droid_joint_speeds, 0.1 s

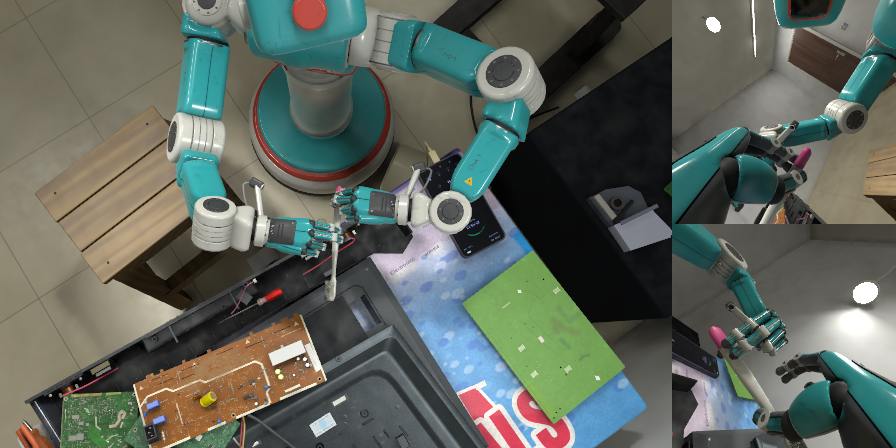R joints 95 -1 -29 63 100 -72 -41, 431 108 142, -5 70 -71, -4 71 70, 34, tips 10 9 82, 16 52 83, 4 53 83, -7 27 43, -15 27 38. L joints -10 126 26 97 27 63 81, 375 115 135, 7 -70 -71, -5 70 -71, 3, tips 11 -22 82, 16 -35 83, 4 -34 83, -6 -28 38, -14 -27 34. Torso joints 45. Camera 574 146 1061, -17 -3 -98, -19 98 0

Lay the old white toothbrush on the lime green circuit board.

[0.06, 0.35, 0.08, 0.43, -0.05, -0.06, 0.46, 0.47, 0.000, 0.000, 0.000, 0.000, 0.000, 0.000, 0.000, 0.000, 0.000, 0.000, 0.000, 0.000, 0.000, 0.000, 0.000, 0.12, -0.11, -0.11, 0.04, -0.05, -0.10, 0.04, 1.00, 0.000, 0.000, 0.000, 0.000, 0.000, 0.000, 0.000, 0.000, 0.000, 0.000, 0.000, 0.000, 0.000, 0.000, 0.000, 0.000]
